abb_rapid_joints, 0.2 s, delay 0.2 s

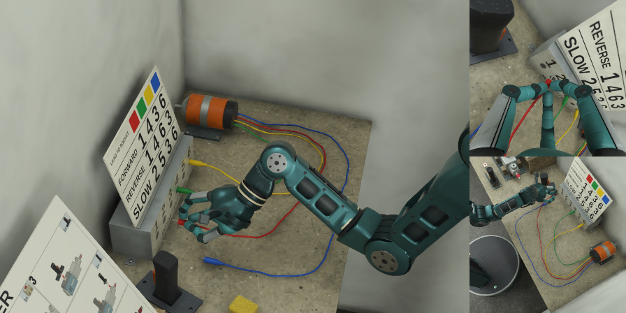R joints 31 14 104 38 -95 46, 563 -189 922, 73 -29 -62, -3 -92 39, 6, tips 0 -9 149, 12 7 152, -10 6 151. Torso joints 686. Camera 490 831 2063, -1 -73 -69, -100 0 1
MoveAbsJ [30.9,14.2,104.5,38.0,-94.6,46.4], vmax, fine, tool0;
g_MoveTo 6.4;
Set_thumb [0.0,-9.5,149.4];
Set_index [11.9,6.9,152.0];
Set_middle [-9.8,5.7,150.7];
Set_torso [686.5];

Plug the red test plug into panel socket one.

MoveAbsJ [28.4,15.6,93.3,36.7,-86.3,42.8], vmax, fine, tool0;
g_MoveTo 24.0;
Set_thumb [0.0,17.4,129.6];
Set_index [12.1,7.1,152.1];
Set_middle [24.6,-14.4,117.2];
